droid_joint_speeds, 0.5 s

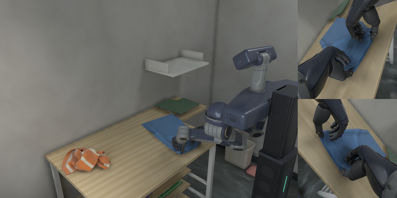R joints 45 30 -96 117 7 -78 37, 392 -10 818, 6 3 -100, 90 43 6, 23, tips 16 27 125, 21 66 125, 4 65 125, -13 60 122, -27 65 109. L joints -80 49 109 120 -7 -88 -77, 398 114 818, 5 -4 -100, -83 55 -6, 19, tips 15 -30 124, 21 -63 125, 4 -63 125, -12 -61 122, -28 -64 109. Torso joints 538. Base. Camera -519 1068 1735, 73 -56 -39, -62 -78 -3

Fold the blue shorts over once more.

[-0.04, 0.02, 0.06, -0.04, 0.03, 0.01, -0.01, 1.00, 0.000, 0.014, 0.000, 0.000, -0.014, 0.000, 0.000, -0.013, 0.000, 0.000, -0.016, 0.000, 0.000, -0.016, 0.000, 0.03, 0.00, -0.04, -0.04, -0.02, 0.01, 0.02, 0.97, 0.000, -0.014, 0.000, 0.000, 0.015, 0.001, 0.000, 0.013, 0.001, 0.000, 0.017, -0.001, 0.001, 0.015, 0.000, 0.000, 0.000, 0.000, 0.000]
